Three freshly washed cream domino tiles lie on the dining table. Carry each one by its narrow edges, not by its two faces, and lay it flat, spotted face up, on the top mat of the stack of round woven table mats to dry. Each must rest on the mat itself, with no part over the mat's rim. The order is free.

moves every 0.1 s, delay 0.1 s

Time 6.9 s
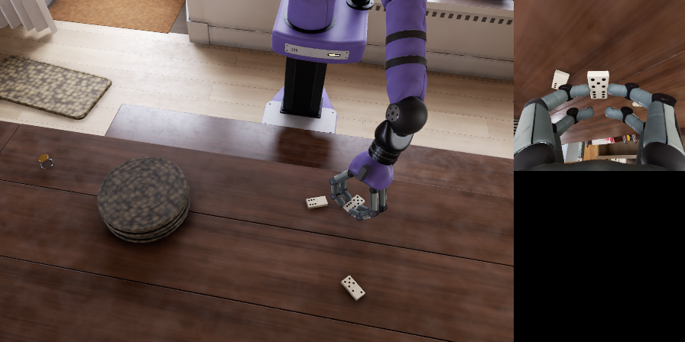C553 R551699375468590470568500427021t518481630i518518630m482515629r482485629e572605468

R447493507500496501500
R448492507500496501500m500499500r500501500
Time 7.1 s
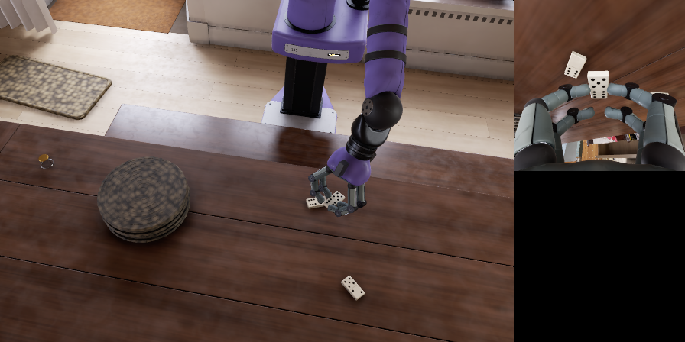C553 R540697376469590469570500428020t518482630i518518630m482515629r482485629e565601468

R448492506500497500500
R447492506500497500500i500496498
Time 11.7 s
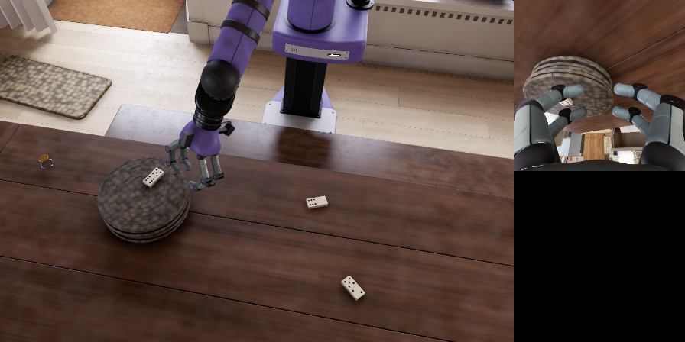C553 R466690387466588468569500428038t518473630i518527630m482526631r482474631e521594472

R552504498500513502500
R552504497499513502500
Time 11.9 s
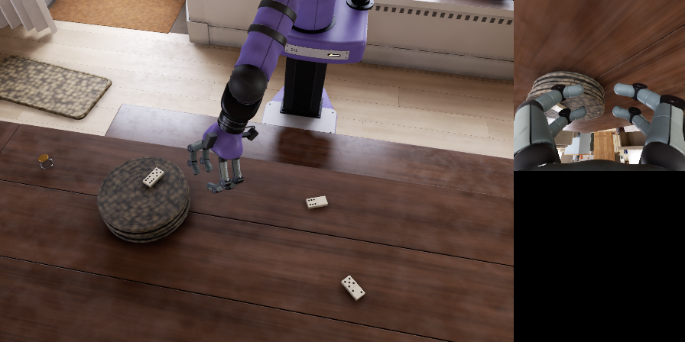C553 R477690387462588471562501422038t518473630i518527630m482526631r482473631e532593470

R551504498499513501500
R551504498500513501500
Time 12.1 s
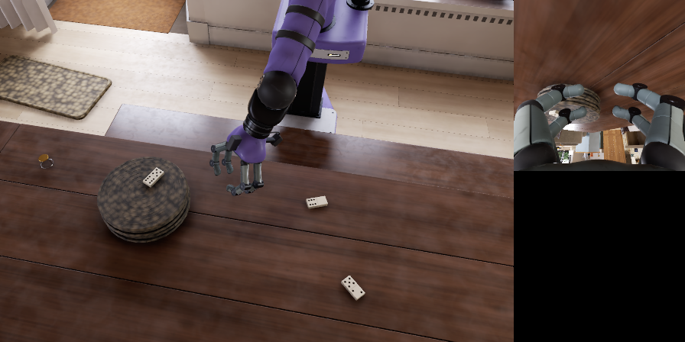C553 R489691387458587474554501416038t518473630i518527630m482526631r482473631e543594469

R551504497500513502500
R552504497499513502500
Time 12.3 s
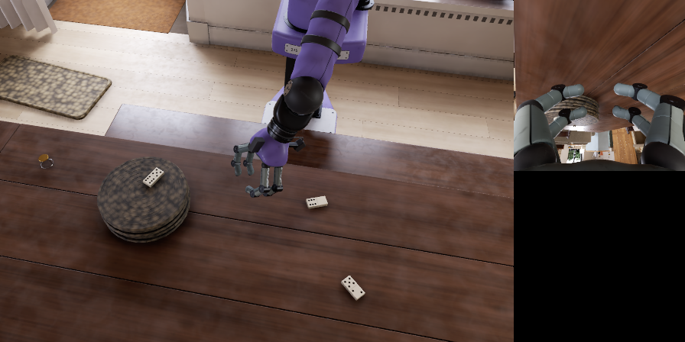C553 R500692387455587478545501411038t518473630i518527630m482526631r482473631e553596468

R552505498499512501500
R550506498499512501500
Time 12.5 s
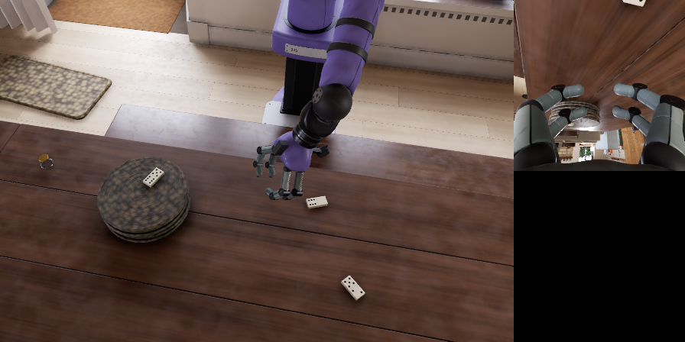C553 R512693386452586482536501407038t518473630i518527630m482526631r482473631e562600468

R547509498499512502500
R536515499500508501500
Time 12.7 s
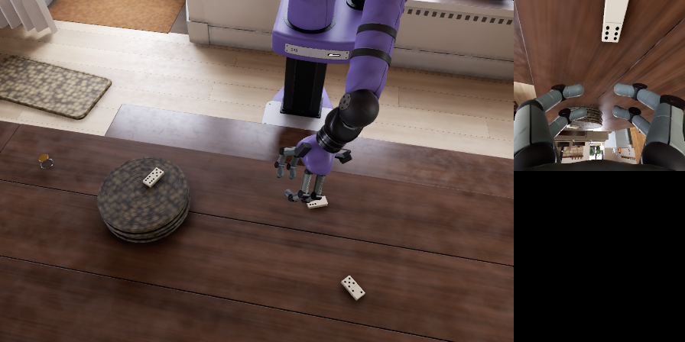C553 R523694386450585486527500404038t518473630i518527630m482526631r482473631e569603468

R522520499500504500500
R509514500
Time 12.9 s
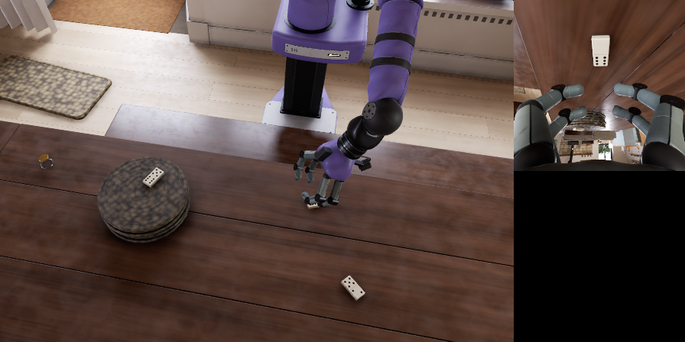C553 R531697386448585489521500402038t518473630i518527630m482527631r482473631e574608467

R503505500
R500500500500500500500
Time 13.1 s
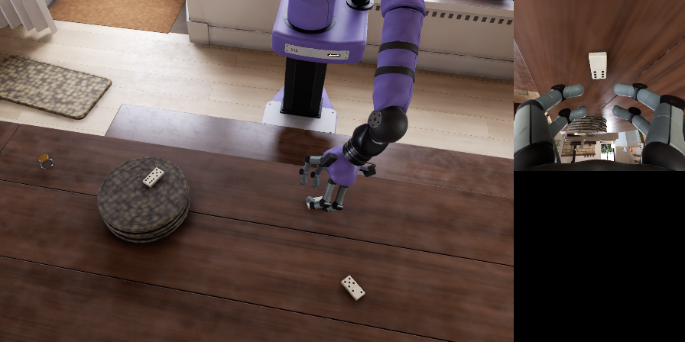C553 R534701386448585490519500402038t518473630i518527630m482527631r482473631e576611466

hold
R500501500
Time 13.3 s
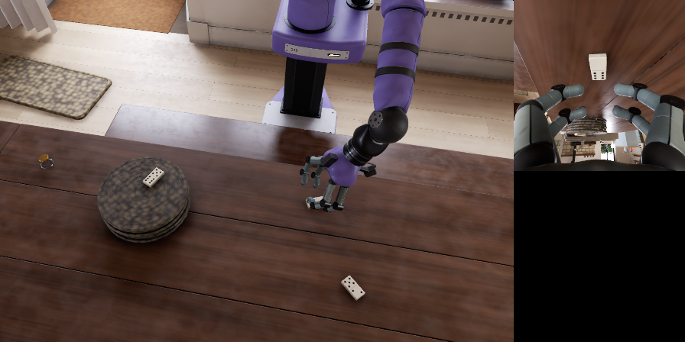C553 R534701386448585490519500402038t518473630i518527630m482526631r482473631e576611466

R500506500500499500500
R500513500500498500500
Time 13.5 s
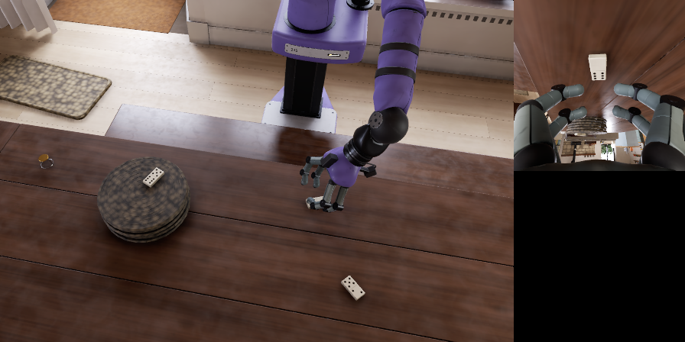C553 R534701385448585490519500402038t518473630i518527630m482526631r482473631e576611466

R500516500
R500515500
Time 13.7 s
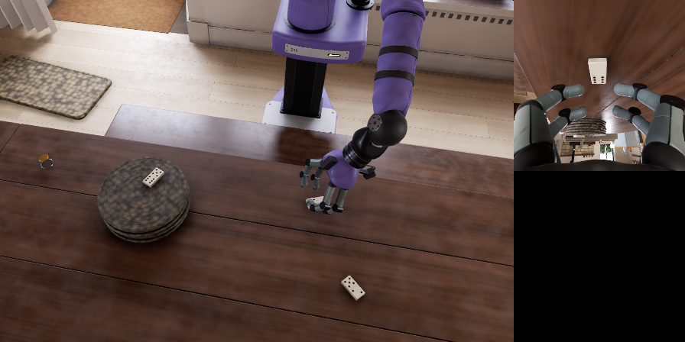C553 R534704385448585489520500402038t518473630i518527630m482526631r482473631e576613466

R500512500
R500508500
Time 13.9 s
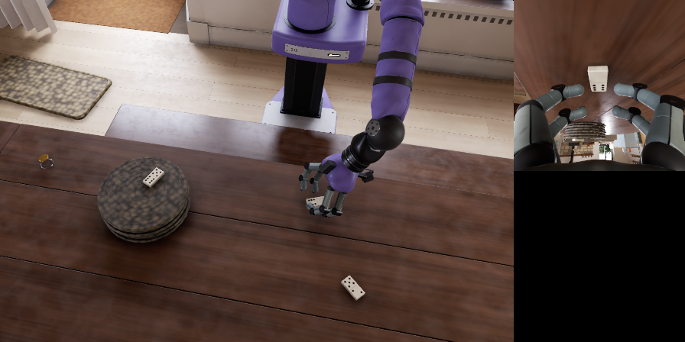C553 R534708385448585489521500402038t518473630i518527630m482526631r482473631e576615465

R500504501
hold
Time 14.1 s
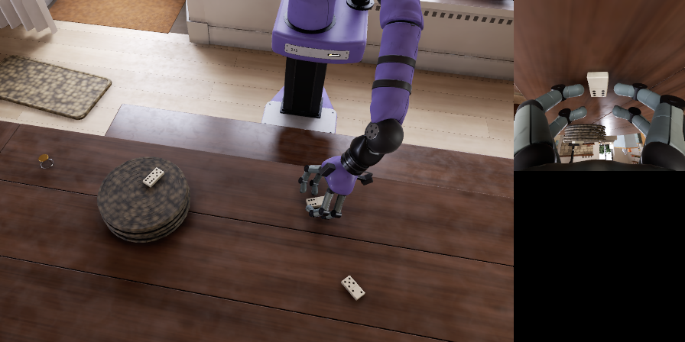C553 R534710385448585489521500402038t518473630i518527630m482526631r482473631e576616464

hold
hold
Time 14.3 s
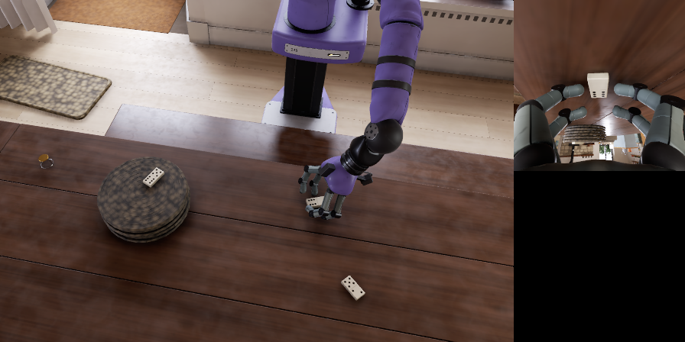C553 R534710385448585489521500402038t518473630i518527630m482527631r482473631e576616464

Rt500507500i500495500m500494500r500506500
Rt500512500i500489500m500489500r500511500
Ri500489500
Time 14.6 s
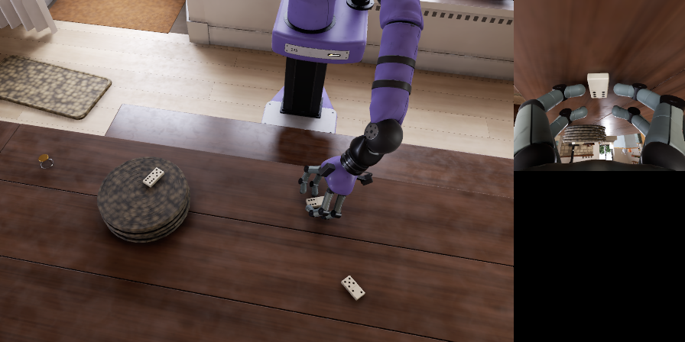C553 R534710385448585489521500402032t518477630i518525630m482524631r482476631e576616464

Rt500499500i500499500m500498499r500502499
Rt500499499i500498499m500498498r500502498
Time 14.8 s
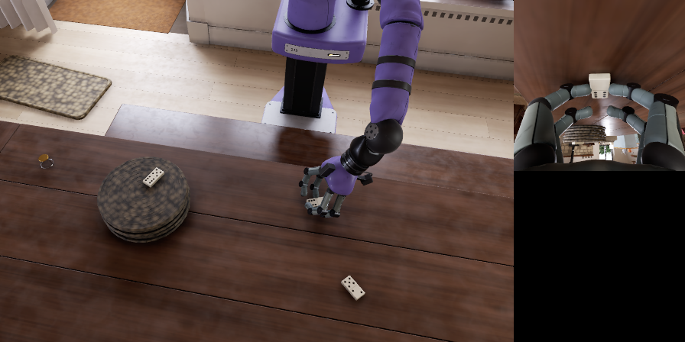C553 R534710385448585489521500402021t518483631i518520630m482517631r482483631e576616464

Ri500498498
Ri500498499
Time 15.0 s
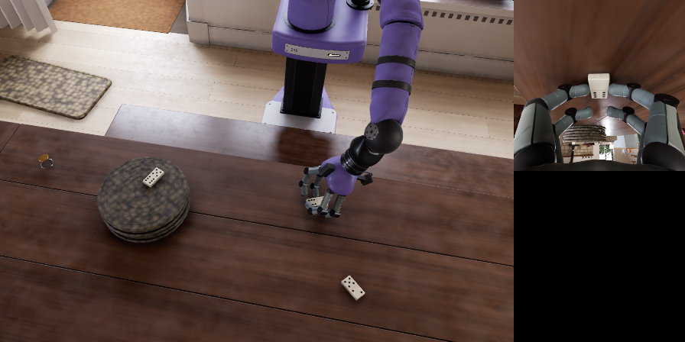C553 R534710386448585489521500402023t518481630i518520630m482517629r482483629e576616464

R499500500t500502500i500498500m500499500r500501500
Rm500499500r500501500
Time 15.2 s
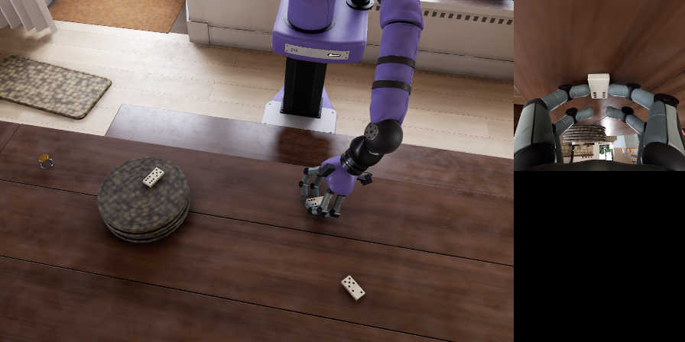C553 R534710386448585489521500402022t518481630i518519629m482516629r482484629e576616464

hold
Ri500497500m500499500r500501500
Rt500502500
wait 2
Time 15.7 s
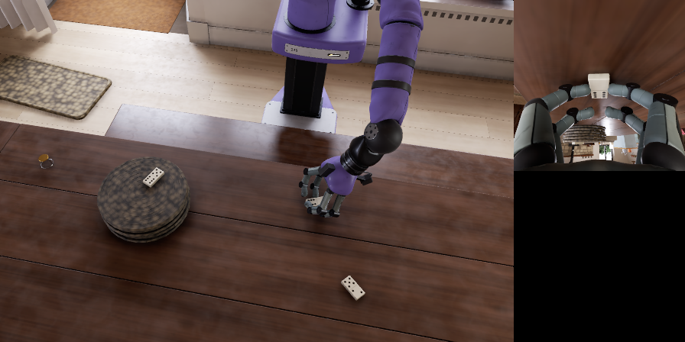C553 R534710386448585489521500402021t518482630i518519630m482515629r482485629e576616464

hold
Rt500503499i500496499m500498500r500502500
R499496500
R497488500i500495498m500497499r500503499
